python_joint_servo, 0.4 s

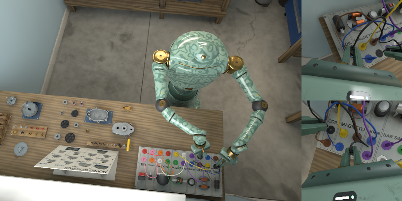R joints 95 -1 -85 59 85 -76 57, 666 76 77, 47 24 -85, 47 -88 1, 11. L joints 89 38 -81 73 96 -53 12, 718 192 78, 57 -40 -72, -58 -82 0, 11. Torso joints 266. Base. Camera 811 -253 1477, -34 -2 -94, -8 100 1
right.servo_j([1.650, -0.018, -1.490, 1.024, 1.487, -1.324, 0.991])
right.gripper.move(0.011)
left.servo_j([1.555, 0.668, -1.407, 1.275, 1.670, -0.924, 0.216])
left.gripper.move(0.011)
torso.move(0.266)
base.move(0.000, 0.000, 0.000)

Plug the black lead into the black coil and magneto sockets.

right.servo_j([1.667, -0.087, -1.468, 0.889, 1.583, -1.402, 0.936])
right.gripper.move(0.000)
left.servo_j([1.555, 0.668, -1.407, 1.275, 1.671, -0.924, 0.214])
left.gripper.move(0.000)
